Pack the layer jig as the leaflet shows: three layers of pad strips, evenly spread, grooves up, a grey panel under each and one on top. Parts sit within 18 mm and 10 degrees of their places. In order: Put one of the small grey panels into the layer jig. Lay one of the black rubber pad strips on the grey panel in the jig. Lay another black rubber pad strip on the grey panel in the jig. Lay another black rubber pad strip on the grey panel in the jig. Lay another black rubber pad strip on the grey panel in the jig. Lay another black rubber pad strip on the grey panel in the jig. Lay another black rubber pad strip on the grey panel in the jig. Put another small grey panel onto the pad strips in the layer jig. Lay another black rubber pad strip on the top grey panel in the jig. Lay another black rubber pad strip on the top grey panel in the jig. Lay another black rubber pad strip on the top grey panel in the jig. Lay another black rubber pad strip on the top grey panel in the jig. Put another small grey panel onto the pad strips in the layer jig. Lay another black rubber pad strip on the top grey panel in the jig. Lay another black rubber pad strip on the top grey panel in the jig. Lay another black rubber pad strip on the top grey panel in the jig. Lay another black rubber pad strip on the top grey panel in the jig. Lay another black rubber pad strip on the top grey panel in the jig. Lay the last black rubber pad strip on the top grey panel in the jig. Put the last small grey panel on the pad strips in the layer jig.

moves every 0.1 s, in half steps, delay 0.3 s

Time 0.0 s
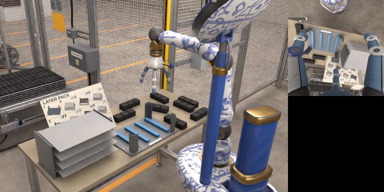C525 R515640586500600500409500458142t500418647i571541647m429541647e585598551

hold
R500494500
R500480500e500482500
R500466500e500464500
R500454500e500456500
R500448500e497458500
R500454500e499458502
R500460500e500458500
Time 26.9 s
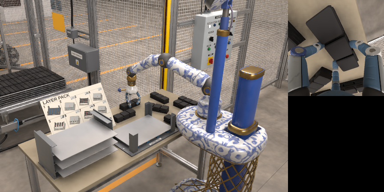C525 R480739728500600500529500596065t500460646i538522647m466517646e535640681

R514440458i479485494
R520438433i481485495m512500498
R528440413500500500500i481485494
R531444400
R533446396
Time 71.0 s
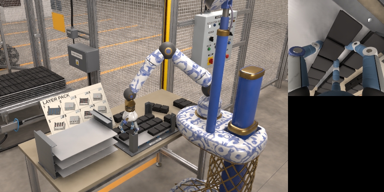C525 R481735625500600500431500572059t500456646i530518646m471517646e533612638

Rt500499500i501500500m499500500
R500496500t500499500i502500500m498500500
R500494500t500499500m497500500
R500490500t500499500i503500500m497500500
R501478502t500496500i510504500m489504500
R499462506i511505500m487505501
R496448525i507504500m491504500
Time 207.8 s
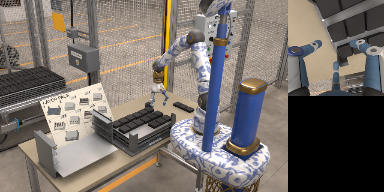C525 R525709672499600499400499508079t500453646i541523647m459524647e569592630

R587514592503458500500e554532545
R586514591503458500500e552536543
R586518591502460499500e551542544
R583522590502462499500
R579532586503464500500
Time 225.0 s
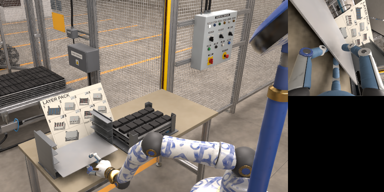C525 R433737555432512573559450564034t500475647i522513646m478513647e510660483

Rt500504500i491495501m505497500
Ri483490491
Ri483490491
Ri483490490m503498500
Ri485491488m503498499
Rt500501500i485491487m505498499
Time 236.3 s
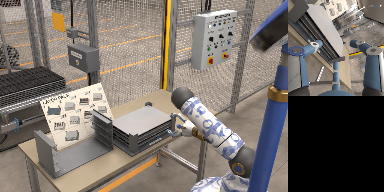C525 R542702590434519573558451565078t500453647i540524647m459524647e540627517

hold
hold
hold
hold
hold
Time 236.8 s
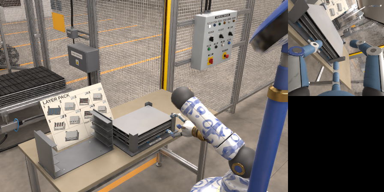C525 R542702590434519573558451565078t500453647i540524647m459524647e540627517

done
